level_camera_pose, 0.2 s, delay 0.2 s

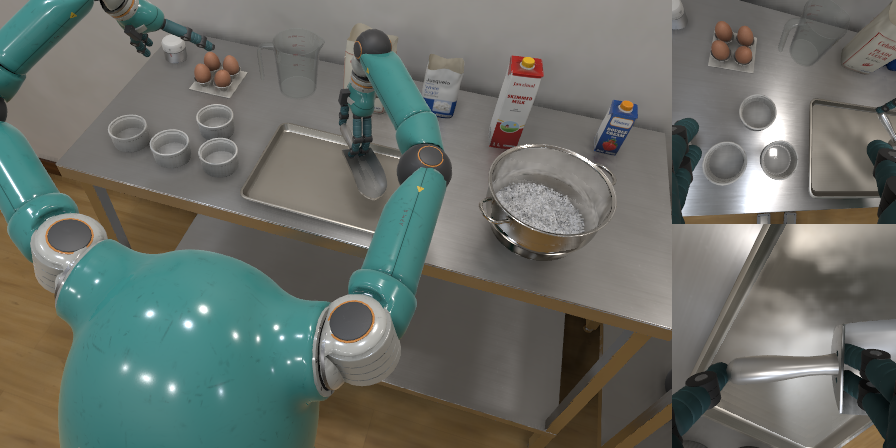R 52 872 960, -15 99 1, 30 5 -95, 83, tips 0 -51 146, 12 49 147, -12 49 147. L -307 664 989, 35 83 44, 93 -24 -29, 126, tips 0 75 145, 12 -74 147, -12 -74 147. Camera 1866, 2 78 63, 100 -2 0
R513718490485599501530505405083t500500500i500500500m500500500 L423666497535583544593476471126t500500500i500500500m500500500

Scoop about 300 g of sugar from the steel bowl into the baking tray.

R513716490485599501530506405068t500539493i500469496m500469496 L423665497535582544593476470126
